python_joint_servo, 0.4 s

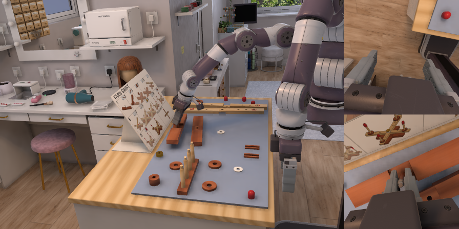R joints -19 70 7 52 -21 32 46, 658 -23 86, 38 -7 -92, -18 -98 0, 15. L joints 67 18 26 104 0 32 -67, 204 518 194, 0 0 -100, 0 -100 0, 94. Torso joints 783. Base. Camera 269 1273 703, 28 -88 -40, -96 -26 -8
right.servo_j([-0.338, 1.223, 0.129, 0.914, -0.363, 0.556, 0.800])
right.gripper.move(0.015)
left.servo_j([1.163, 0.308, 0.453, 1.815, 0.000, 0.566, -1.163])
left.gripper.move(0.094)
torso.move(0.783)
base.move(0.000, 0.000, 0.000)

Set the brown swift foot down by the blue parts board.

right.servo_j([-0.420, 0.834, 0.374, 1.297, -0.604, 0.371, 1.132])
right.gripper.move(0.000)
left.servo_j([1.161, 0.308, 0.454, 1.815, 0.000, 0.566, -1.161])
